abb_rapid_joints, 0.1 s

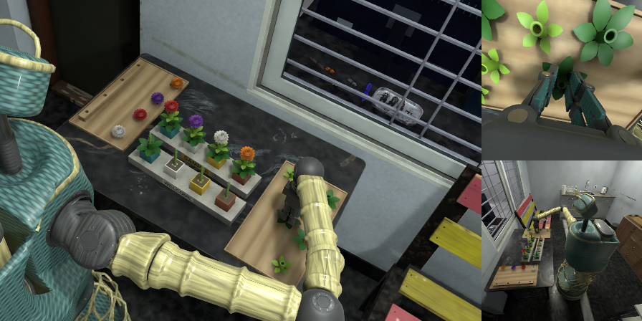R joints 130 82 40 113 91 79 -59, 591 -541 45, 0 0 -100, -100 5 0, 24. Torso joints 533. Base. Camera -382 -664 1428, 60 20 -77, 48 -86 15
MoveAbsJ [129.8,82.4,40.5,113.1,90.8,78.8,-58.6], vmax, fine, tool0;
g_MoveTo 24.1;
Set_torso [533.0];
Set_base [0.0,0.0,0.0];

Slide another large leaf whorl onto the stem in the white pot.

g_MoveTo 7.7;
Set_base [-0.1,0.0,0.0];
